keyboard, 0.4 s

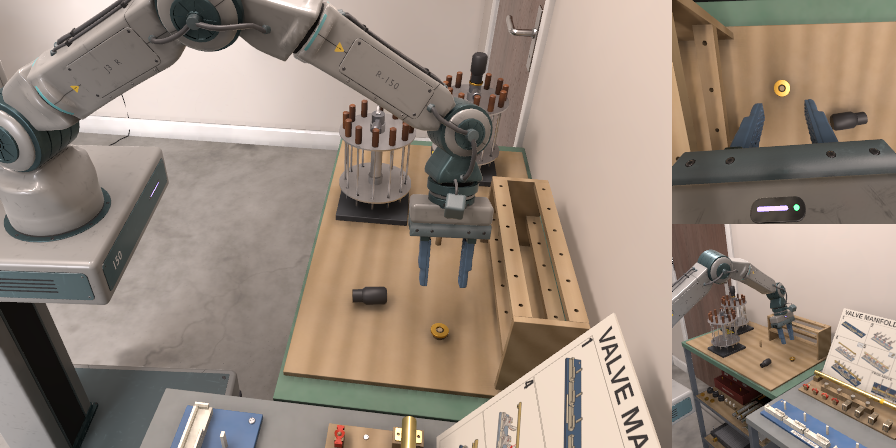R 158 575 612, -2 96 -26, -100 0 7, 46. Camera 691, 0 61 79, 100 0 0

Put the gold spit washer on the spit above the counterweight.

> d2 f47 s17 q1
